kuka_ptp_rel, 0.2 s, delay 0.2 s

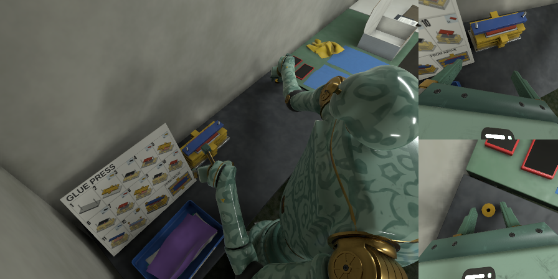R joints 21 36 80 52 148 70 -15, 178 -834 24, 4 -50 -87, -100 -8 0, 52. L joints 35 4 -49 111 64 -104 33, 414 -88 182, 28 -56 -78, -89 -46 1, 110. Torso joints 383. Base. Camera 315 383 992, 13 -59 -80, -98 -21 0

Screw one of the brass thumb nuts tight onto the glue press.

R: PTP_REL {A1 0.00, A2 0.04, A3 -0.01, A4 -0.11, A5 0.02, A6 -0.07, A7 0.04}
